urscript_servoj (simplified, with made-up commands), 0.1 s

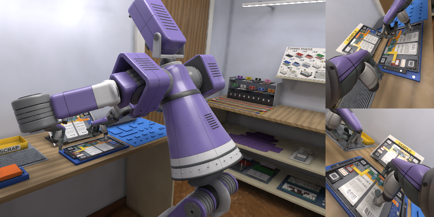R joints 84 14 -88 113 16 -83 81, 430 119 847, 8 14 -99, 95 29 12, 31, tips 15 15 109, 16 78 109, 6 43 74, -10 40 66. L joints 57 81 -48 113 89 -42 -22, 438 299 857, -1 1 -100, -71 71 1, 0, tips 21 -44 80, 17 -48 125, 7 -43 74, -10 -40 66. Torso joints 414. Base. Camera -536 728 1316, 64 -72 -25, -74 -67 5
right: servoj([1.4699, 0.2496, -1.5331, 1.9791, 0.2770, -1.4409, 1.4213])
right: rq_move(173)
right: set_thumb([0.015, 0.015, 0.109])
right: set_index([0.016, 0.078, 0.109])
right: set_middle([0.006, 0.043, 0.074])
right: set_ring([-0.010, 0.040, 0.066])
left: servoj([1.0016, 1.4120, -0.8366, 1.9670, 1.5470, -0.7382, -0.3820])
left: rq_move(255)
left: set_thumb([0.021, -0.044, 0.080])
left: set_index([0.017, -0.048, 0.125])
left: set_middle([0.007, -0.043, 0.074])
left: set_ring([-0.010, -0.040, 0.066])
set_torso([0.414])
set_base([0.000, 0.000, 0.0000])

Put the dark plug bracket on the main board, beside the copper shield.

right: servoj([1.5029, 0.4799, -1.5350, 2.0984, 0.3773, -1.2464, 1.2747])
right: rq_move(171)
right: set_thumb([0.015, 0.014, 0.109])
right: set_index([0.016, 0.079, 0.109])
right: set_middle([0.006, 0.043, 0.073])
left: servoj([1.0245, 1.3285, -0.8534, 2.0722, 1.3276, -0.7805, -0.1376])
left: set_thumb([0.022, -0.044, 0.080])
left: set_index([0.018, -0.048, 0.125])
left: set_ring([-0.009, -0.041, 0.066])
